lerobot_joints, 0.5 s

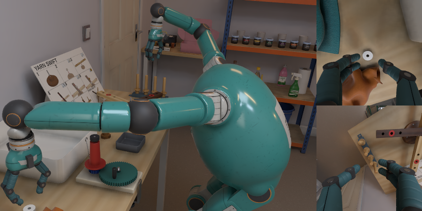R joints 151 96 -89 107 120 -109 -19, 420 -320 237, 1 1 -100, 41 91 1, 42, tips 0 -30 145, 12 29 147, -12 29 147. L joints 109 95 -86 53 -75 91 -137, 506 636 57, -1 1 -100, -50 -86 0, 41, tips 0 30 146, 12 -29 146, -12 -29 146. Torso joints 360. Base. Camera 22 1222 617, 21 -90 -38, -97 -25 6
{"right_j1.pos": 151.0, "right_j2.pos": 95.9, "right_j3.pos": -89.1, "right_j4.pos": 107.2, "right_j5.pos": 119.8, "right_j6.pos": -108.7, "right_j7.pos": -19.2, "right_grip.pos": 33, "right_thumb_x.pos": 0.0, "right_thumb_y.pos": -29.8, "right_thumb_z.pos": 145.2, "right_index_x.pos": 11.5, "right_index_y.pos": 28.8, "right_index_z.pos": 146.8, "right_middle_x.pos": -11.5, "right_middle_y.pos": 29.0, "right_middle_z.pos": 146.6, "left_j1.pos": 109.1, "left_j2.pos": 94.8, "left_j3.pos": -85.7, "left_j4.pos": 53.1, "left_j5.pos": -75.1, "left_j6.pos": 90.5, "left_j7.pos": -137.3, "left_grip.pos": 33, "left_thumb_x.pos": 0.0, "left_thumb_y.pos": 29.8, "left_thumb_z.pos": 145.6, "left_index_x.pos": 11.5, "left_index_y.pos": -28.8, "left_index_z.pos": 146.3, "left_middle_x.pos": -11.5, "left_middle_y.pos": -28.7, "left_middle_z.pos": 146.2, "t1.pos": 360.4, "forward.pos": 0.0, "left.pos": 0.0, "turn_left.pos": 0.0}

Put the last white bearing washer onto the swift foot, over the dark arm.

{"right_j1.pos": 150.9, "right_j2.pos": 95.9, "right_j3.pos": -89.1, "right_j4.pos": 107.3, "right_j5.pos": 119.8, "right_j6.pos": -108.6, "right_j7.pos": -19.2, "right_grip.pos": 33, "right_thumb_x.pos": 0.0, "right_thumb_y.pos": -29.5, "right_thumb_z.pos": 145.1, "right_index_x.pos": 11.5, "right_index_y.pos": 28.6, "right_index_z.pos": 146.7, "right_middle_x.pos": -11.5, "right_middle_y.pos": 29.4, "right_middle_z.pos": 146.6, "left_j1.pos": 106.8, "left_j2.pos": 94.3, "left_j3.pos": -87.0, "left_j4.pos": 52.9, "left_j5.pos": -73.3, "left_j6.pos": 87.5, "left_j7.pos": -137.9, "left_grip.pos": 33, "left_thumb_x.pos": 0.0, "left_thumb_y.pos": 30.0, "left_thumb_z.pos": 145.6, "left_index_x.pos": 11.5, "left_index_y.pos": -28.2, "left_index_z.pos": 146.2, "left_middle_x.pos": -11.5, "left_middle_y.pos": -28.0, "left_middle_z.pos": 146.1, "t1.pos": 360.9, "forward.pos": 0.0, "left.pos": 0.0, "turn_left.pos": 0.0}
